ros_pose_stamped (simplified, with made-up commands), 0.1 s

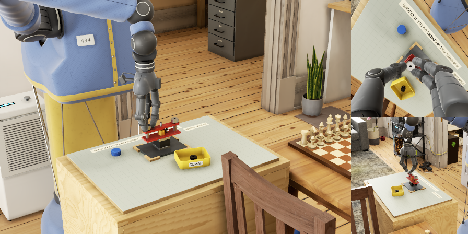R 707 -57 121, 1 -1 -100, -71 71 -1, 11, tips 0 -18 177, 15 16 178, -15 15 178. Camera 2249 -754 894, -81 42 -41, 47 88 -1
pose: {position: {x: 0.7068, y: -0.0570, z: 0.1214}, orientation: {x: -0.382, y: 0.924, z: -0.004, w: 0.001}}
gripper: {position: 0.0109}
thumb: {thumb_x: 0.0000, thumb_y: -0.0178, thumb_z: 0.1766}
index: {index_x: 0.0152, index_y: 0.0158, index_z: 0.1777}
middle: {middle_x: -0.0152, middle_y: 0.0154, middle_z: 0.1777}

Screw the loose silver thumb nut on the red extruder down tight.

pose: {position: {x: 0.7055, y: -0.0576, z: 0.1211}, orientation: {x: -0.181, y: 0.983, z: -0.004, w: 0.000}}
gripper: {position: 0.0000}
thumb: {thumb_x: 0.0000, thumb_y: -0.0103, thumb_z: 0.1741}
index: {index_x: 0.0152, index_y: 0.0115, index_z: 0.1763}
middle: {middle_x: -0.0152, middle_y: 0.0105, middle_z: 0.1760}
